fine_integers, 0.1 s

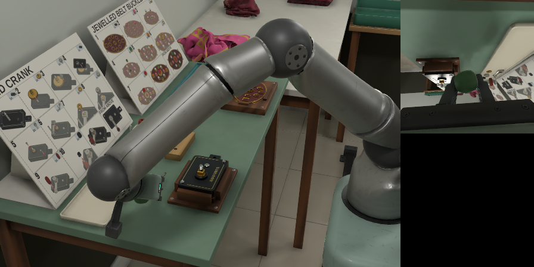R 514 232 94, 9 -74 -67, 99 13 0, 33. Camera 129 976 729, 28 -81 -52, -95 -32 -1
51379,23234,9367,15977,18114,-7141,3260

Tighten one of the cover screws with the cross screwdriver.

50577,22240,13281,17396,19640,-5597,2268
